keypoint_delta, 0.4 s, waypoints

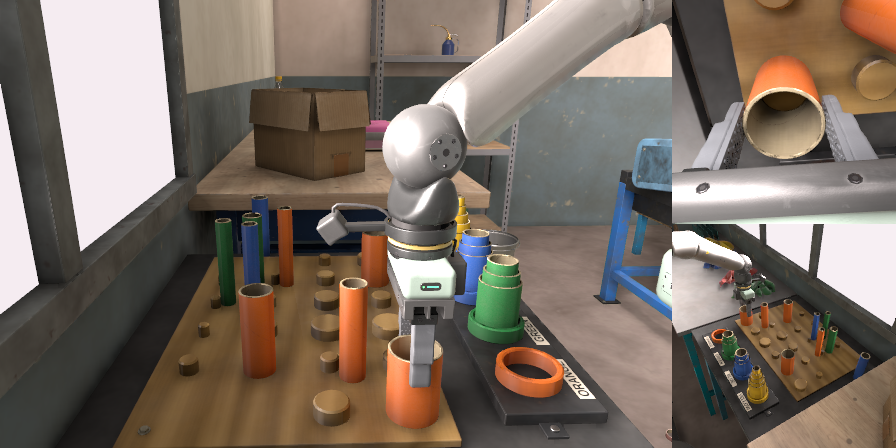R 84 293 464, 1 100 0, -4 0 100, 57. Base. Camera 363, 0 30 95, 100 0 0

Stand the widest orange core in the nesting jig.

R510460500500500504500500496 B500500500
